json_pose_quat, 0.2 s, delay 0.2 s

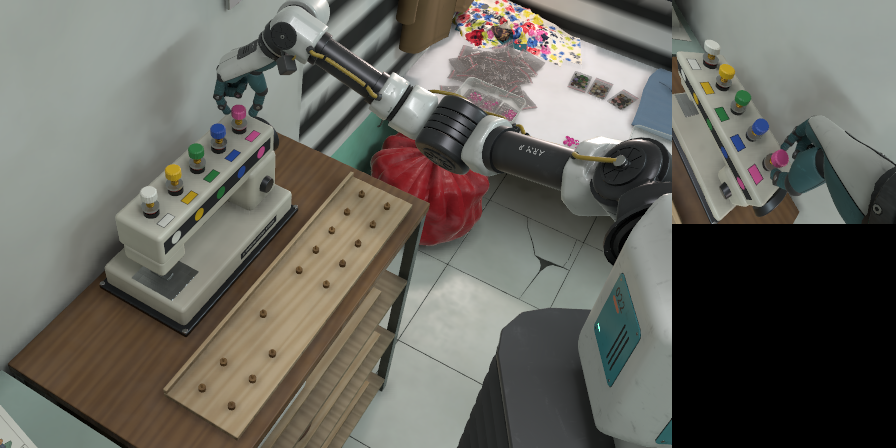R 548 -599 264, 0 1 -100, 100 -4 0, 17, tips 15 25 124, 15 71 125, 7 44 74, -9 40 65, -21 39 59. Base. Camera 437 498 1207, -5 -66 -75, -100 -1 7
{"arm": {"position": [0.548, -0.599, 0.264], "rotation": [0.003, -0.719, -0.695, -0.004], "gripper": 0.017, "thumb": [0.015, 0.025, 0.124], "index": [0.015, 0.071, 0.125], "middle": [0.007, 0.044, 0.074], "ring": [-0.009, 0.040, 0.065], "little": [-0.021, 0.039, 0.059]}, "base": [0.000, 0.000, 0.000]}

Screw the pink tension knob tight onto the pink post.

{"arm": {"position": [0.552, -0.598, 0.264], "rotation": [0.001, -0.720, -0.694, -0.003], "thumb": [0.015, 0.024, 0.125], "index": [0.016, 0.069, 0.126], "ring": [-0.010, 0.040, 0.066], "little": [-0.021, 0.039, 0.060]}}
